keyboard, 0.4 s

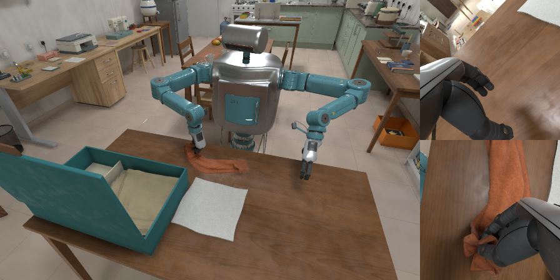R -99 723 916, -41 75 52, 47 66 -58, 0, tips 16 40 123, 22 55 124, 4 56 124. L 377 690 693, 0 100 0, 32 0 95, 64, tips 15 -7 124, 21 -86 125, 4 -86 126. Base. Camera 1592, -1 60 80, 100 2 0

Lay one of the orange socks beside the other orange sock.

R> d12 f1 s14 i10 j8 x1
